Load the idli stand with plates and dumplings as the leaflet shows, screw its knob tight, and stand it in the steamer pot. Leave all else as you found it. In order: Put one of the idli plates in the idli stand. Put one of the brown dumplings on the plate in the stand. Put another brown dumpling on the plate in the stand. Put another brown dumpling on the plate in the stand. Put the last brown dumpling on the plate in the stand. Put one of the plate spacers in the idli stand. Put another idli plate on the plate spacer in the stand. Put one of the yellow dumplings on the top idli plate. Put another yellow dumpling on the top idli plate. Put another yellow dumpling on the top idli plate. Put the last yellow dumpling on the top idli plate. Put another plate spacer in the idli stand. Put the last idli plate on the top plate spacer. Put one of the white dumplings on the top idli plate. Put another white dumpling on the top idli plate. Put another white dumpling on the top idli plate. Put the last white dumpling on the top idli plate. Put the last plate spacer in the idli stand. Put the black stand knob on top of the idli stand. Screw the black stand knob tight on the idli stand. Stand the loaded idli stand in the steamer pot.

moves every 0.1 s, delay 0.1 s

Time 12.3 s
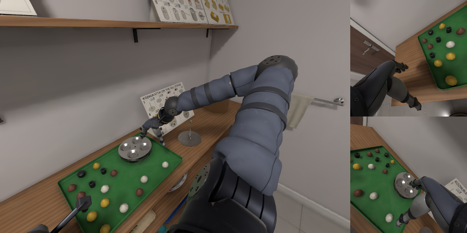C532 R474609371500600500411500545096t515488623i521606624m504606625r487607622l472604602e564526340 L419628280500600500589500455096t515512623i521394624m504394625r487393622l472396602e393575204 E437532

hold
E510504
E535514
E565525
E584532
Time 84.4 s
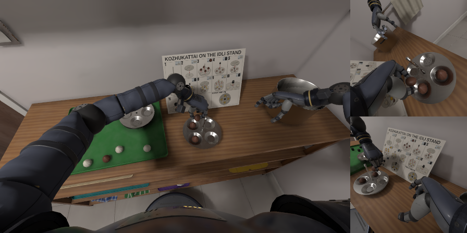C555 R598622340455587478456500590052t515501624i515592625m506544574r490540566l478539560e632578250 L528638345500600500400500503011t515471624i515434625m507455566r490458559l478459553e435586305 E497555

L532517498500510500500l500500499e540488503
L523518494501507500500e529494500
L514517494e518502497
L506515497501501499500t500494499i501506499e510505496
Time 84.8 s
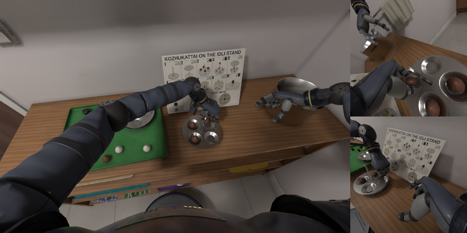C555 R598622340455587478456500590052t515501624i515592625m506544574r490540566l478539560e632578250 L541646344499600499401499517010t515471624i515435625m507456565r490457558l478459552e454583306 E497555

L501510499t500496499i501504499m500500501r500500501e504505497
L500504499m500500502r500501502l501500501
Ll501501502
Lm500500502
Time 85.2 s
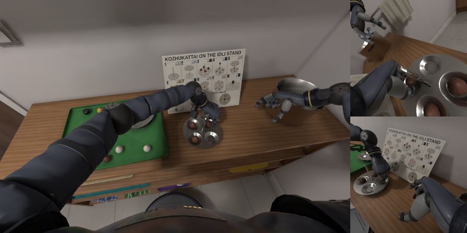C555 R598622340455587478456500590052t515501624i515592625m506544574r490540566l478539560e632578250 L542650343500600500401500517011t515471624i515434625m507456566r490458559l479460554e457585305 E497555

Lr500500501
L498493501
L496485502
L487480507
L476479512500499500500
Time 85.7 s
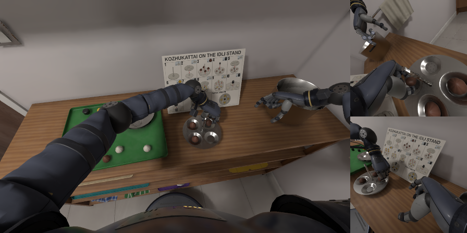C555 R598622340455587478456500590052t515501624i515592625m506544574r490540566l478539560e632578250 L541645344500600500402500517011t515471624i515434625m507456567r490458560l479460554e453582307 E497555

L464481512
L455485508499499500500
L450490503499498500500e451495500
L449492498500498500500e449495497
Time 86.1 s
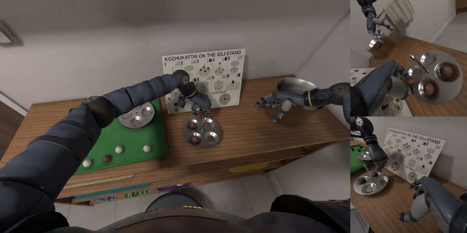C555 R598622340455587478456500590052t515501624i515592625m506544574r490540566l478539560e632578250 L524638348500600500401500515011t515471624i515434625m507456567r490458560l479460554e435580308 E497555

L450494494500498500500t501494499i501506499e450497492
L450497491499498500500i501507499e452498488
L450499489499498501500t501493498m500500499r500500499l500499499
L450500488499498501500i500508498m500500498r500500498
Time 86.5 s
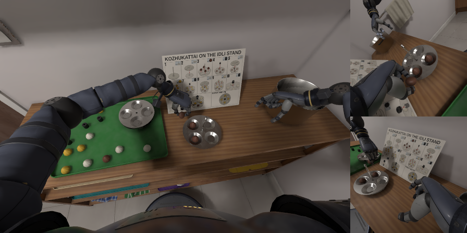C555 R598622340455587478456500590052t515501624i515592625m506544574r490540566l478539560e632578250 L505636346500600500401500512011t515471624i516434626m507456567r490458560l479460554e418579305 E497555

L451500487500498500500l500499499
L451501486500498500500t500493499i501508498m500500498l500500499
L451503485499498500500i501507498r500499499e461496474
L452504485499498500500t500493499i501506499e464494473
